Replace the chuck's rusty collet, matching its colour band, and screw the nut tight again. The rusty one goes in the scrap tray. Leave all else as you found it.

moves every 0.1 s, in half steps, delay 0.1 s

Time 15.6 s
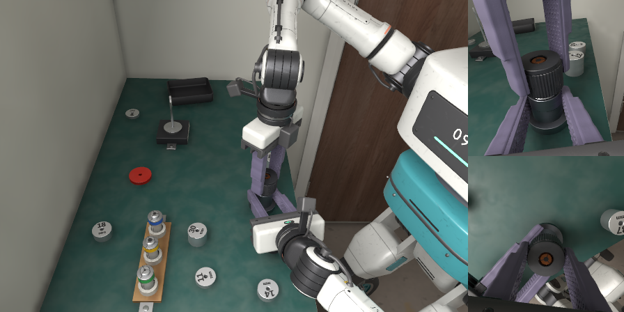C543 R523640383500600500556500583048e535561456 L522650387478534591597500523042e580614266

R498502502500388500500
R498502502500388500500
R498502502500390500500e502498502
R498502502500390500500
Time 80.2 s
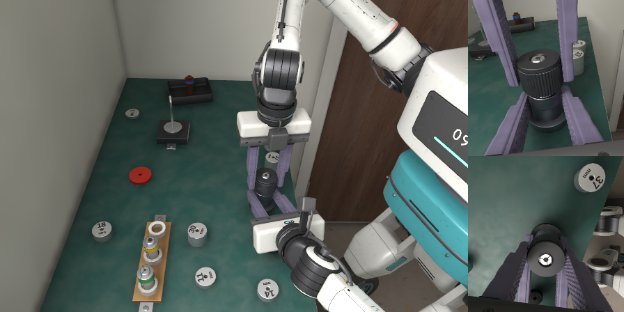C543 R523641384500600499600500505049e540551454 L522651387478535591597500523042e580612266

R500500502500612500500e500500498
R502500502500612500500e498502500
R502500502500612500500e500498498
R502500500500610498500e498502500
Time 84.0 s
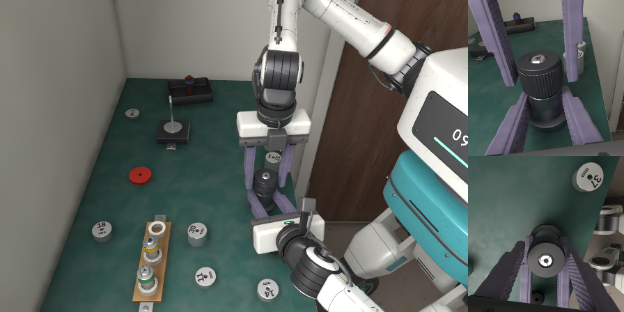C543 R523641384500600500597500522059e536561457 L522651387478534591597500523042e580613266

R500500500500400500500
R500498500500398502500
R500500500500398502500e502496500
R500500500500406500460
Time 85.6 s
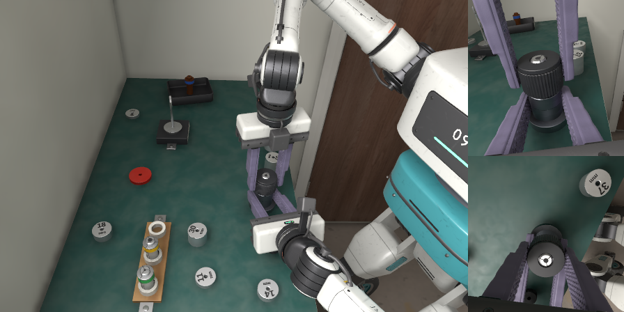C543 R523641384500600500599500516049e538554455 L522651387478535591597500523042e580613266

R500500500500604500500e508484494
R500500500500602500500e500500500
R500500500500602500500
R500500500500604500500e500502502
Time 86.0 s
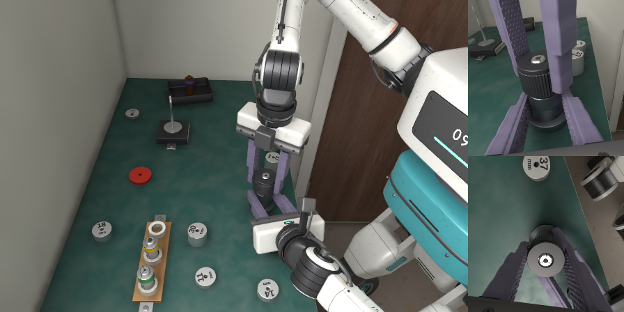C543 R523641384500600500582500442049e540552454 L522651387478534591597500523042e580613266

R500500500500604500500
R500500500500604500500e498506504
R500500500500604500500
R500500500500600500500e498502502
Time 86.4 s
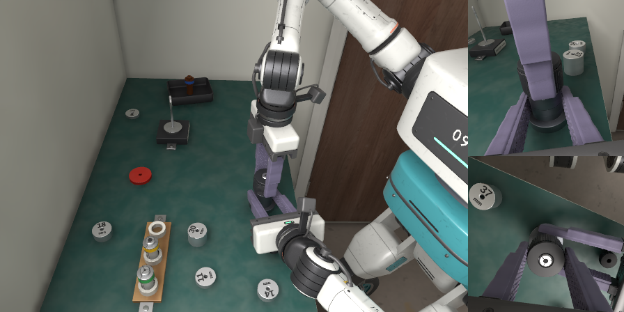C543 R523641384500600500517500402049e540552454 L522651387478534591597500523042e580613266

R500500500500586500500e496508506
R500500500500568500500
R500500500500554500500
R500500500500546500500
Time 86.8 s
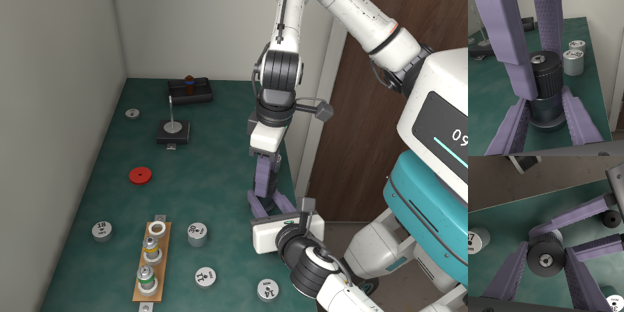C543 R523641384500600500460500408049e540552454 L522651387478535591597500523042e580613266

R500500502500540500500e498504504
R500500502500536500500e492516508
R500500502500536500500
R500500500500532500500
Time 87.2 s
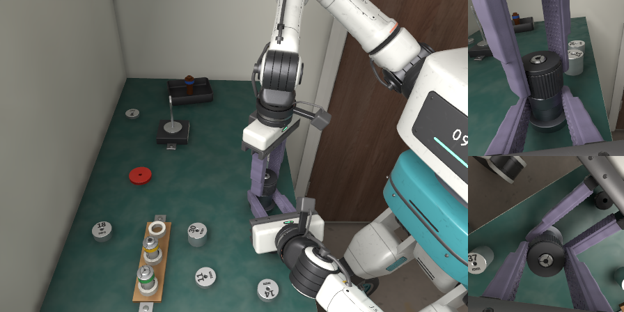C543 R522641384500600500436500423050e540552454 L522651387479535591597500522042e580613266

R502500500500522500500
hold
hold
R500500500500502500521 L500496500502498500524
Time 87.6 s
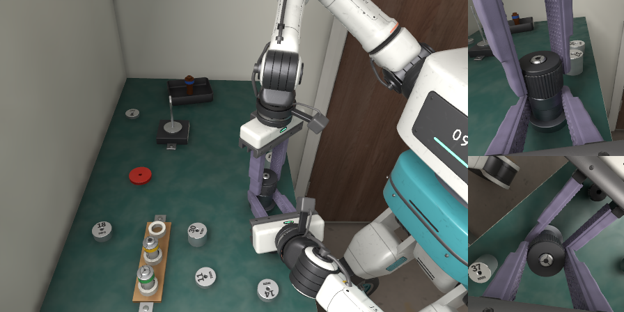C543 R523641384500600500427500431049e540551454 L522651387479535591597500522042e580613266

hold
hold
hold
hold
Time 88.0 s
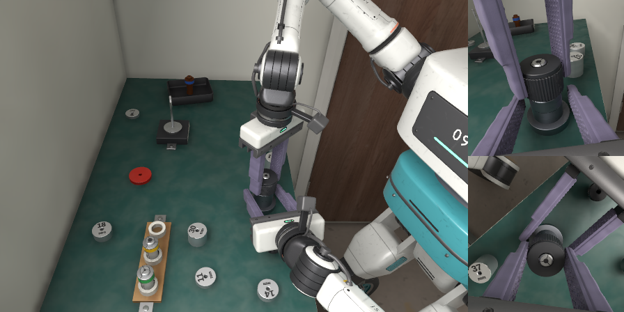C543 R523641384500600500427500431059e540551454 L522650387479534592597500523066e580613266

L500504498
R500496500 L500502496
R500480500 L504496484
R500460500 L508486470
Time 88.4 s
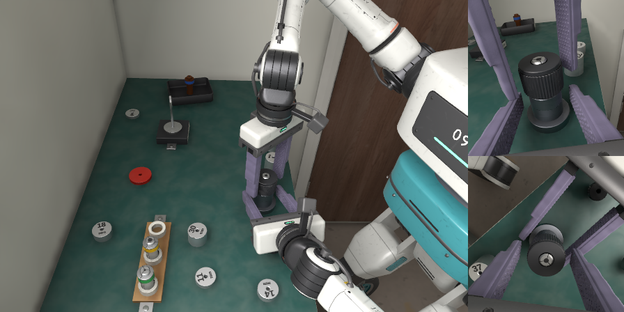C543 R523641384500600500427500432070e540551454 L522650386478534591597500523066e580613265

R500440500e514486508 L512470452
R502426500e516484508 L514458442
R502430500 L514448444
R500440500 L512442454
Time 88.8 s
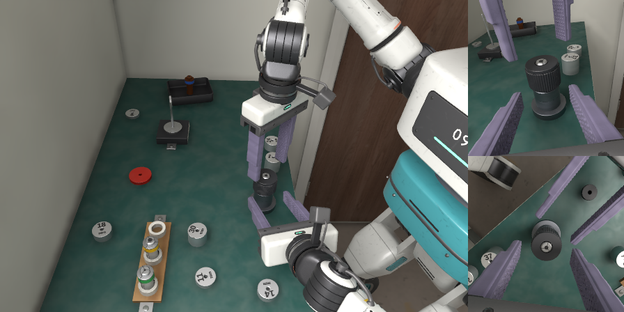C543 R523627384500600500427500432070e543548455 L525643375478534591597500524066e586609258

R500458500e506494500 L508448466e520462476
R500472500e500502502 L506456474
R498488500e498504502 L504470482
L502480490
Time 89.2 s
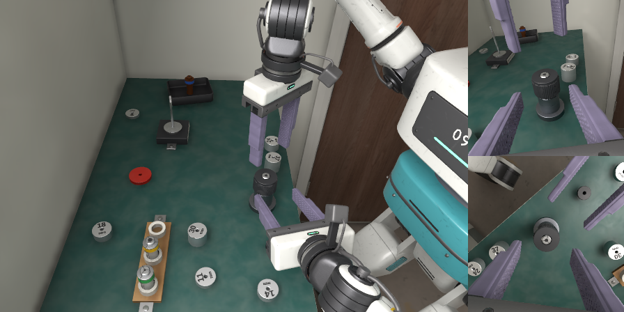C543 R523619384500600500427500432070e545546456 L526632368478534591597500524066e591602252

L500490496
L500496498
hold
hold
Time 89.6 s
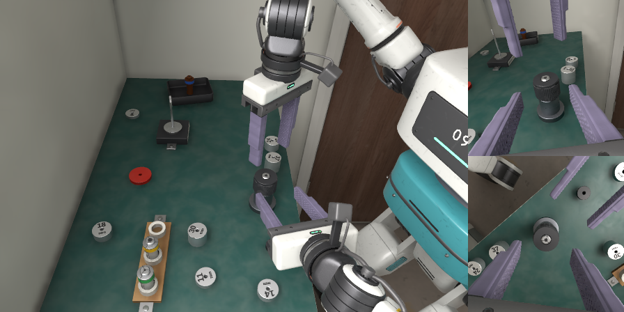C543 R523619384500600500427500432070e545547456 L526630367478534591597500523066e592601251

hold
hold
hold
L500502502
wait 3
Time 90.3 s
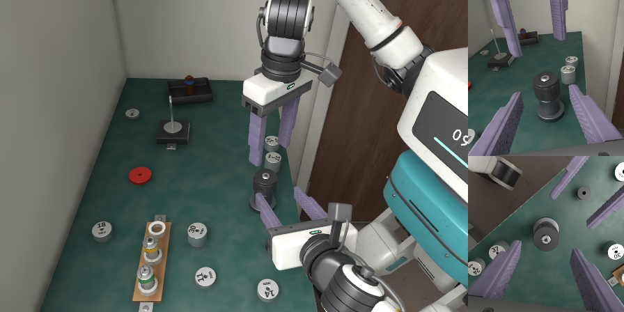C543 R523619384500600500427500432070e545547456 L526631367478534591597500523066e592601251

hold
hold
hold
hold
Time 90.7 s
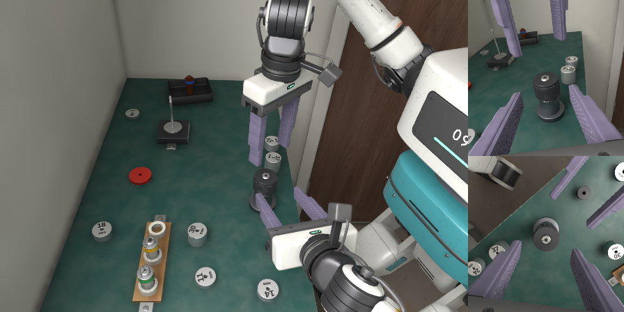C543 R523619384500600500427500432070e545547456 L526631367478534591597500523066e592601251

hold
hold
hold
hold
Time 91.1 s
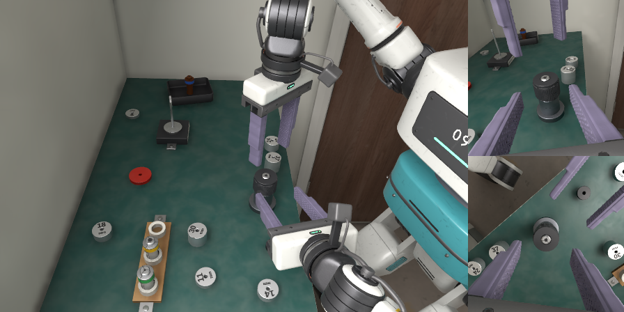C543 R523619384500600500427500432070e545547456 L526631367478534591597500523066e592601251

done
